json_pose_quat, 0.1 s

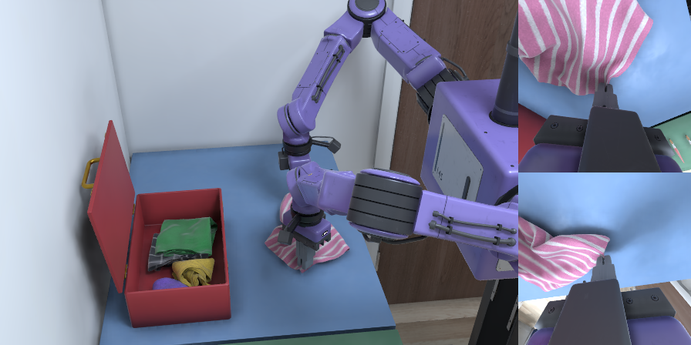R 392 -260 52, -5 -1 -100, 3 -100 1, 2. L 407 -39 24, 0 0 -100, -67 75 1, 2. Base. Camera 560 856 890, -5 -82 -57, -100 7 -2
{"right": {"position": [0.392, -0.260, 0.052], "rotation": [0.005, 1.000, 0.014, -0.026], "gripper": 0.002}, "left": {"position": [0.407, -0.039, 0.024], "rotation": [0.000, 0.356, -0.934, -0.003], "gripper": 0.002}, "base": [0.000, 0.000, 0.000]}

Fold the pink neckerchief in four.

{"right": {"position": [0.392, -0.257, 0.076], "rotation": [0.005, 1.000, 0.014, -0.022], "gripper": 0.003}, "left": {"position": [0.404, -0.034, 0.054], "rotation": [0.001, 0.356, -0.934, -0.002]}}
